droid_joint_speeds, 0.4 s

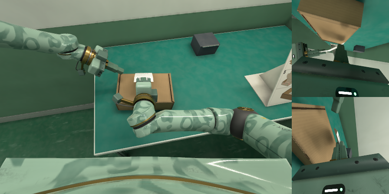R joints 44 13 -87 114 12 -120 32, 436 10 163, 93 2 -38, 38 1 93, 0. L joints 102 34 -138 84 -165 -41 78, 502 110 145, 0 -79 -61, 100 1 -1, 0. Torso joints 375. Base. Camera 120 0 594, 49 0 -87, 0 -100 0

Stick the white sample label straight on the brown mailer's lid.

[-0.07, 0.02, -0.14, -0.14, -0.16, 0.10, 0.13, 1.00, -0.02, -0.46, -0.08, -0.05, 0.42, 0.29, -0.26, 1.00, 0.001, 0.000, 0.000, 0.000]
